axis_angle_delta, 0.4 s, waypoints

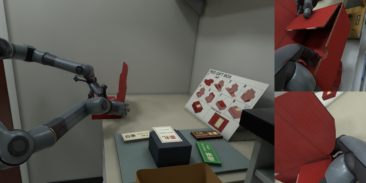R 619 204 934, 7 97 -25, 94 -14 -29, 96, tips 17 -10 122, 29 108 123, 6 107 125, -18 107 121. L 521 348 885, -6 9 -99, -69 72 11, 96, tips 17 13 122, 29 -106 123, 6 -107 125, -18 -107 121. Base. Camera 435 -699 1275, 30 91 -27, 95 -30 5

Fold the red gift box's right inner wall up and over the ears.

right position: 0.4 0.0 -0.5; rotation: -0.81 0.40 -0.43 0.5; thumb: -0.2 0.1 0.0; index: 0.1 0.3 -0.2; middle: 0.0 0.1 0.0; ring: 0.0 0.1 0.0
left position: -0.6 0.1 2.6; rotation: 0.38 0.92 -0.05 2.7; thumb: 0.0 0.1 0.0; index: 0.0 0.0 0.0; middle: 0.0 -0.5 0.0; ring: 0.0 0.0 0.0
base: 0.0 0.0 0.0
